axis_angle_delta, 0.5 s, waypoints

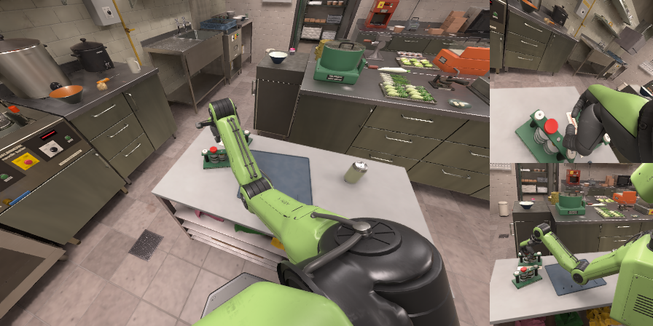R 673 -192 164, 2 0 -100, 99 -11 2, 6, tips 18 32 107, 18 63 108, 6 43 75, -10 40 66. Head -28 49. Camera 119 -37 633, 58 -31 -75, -48 -88 0

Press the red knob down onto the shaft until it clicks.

position: -5.8 -5.7 7.0; rotation: -0.01 0.09 -1.00 12.0; gripper: 6.0; thumb: -0.1 -3.6 1.8; index: -0.3 3.6 1.7; middle: 0.0 0.0 0.0; ring: 0.0 0.0 0.0
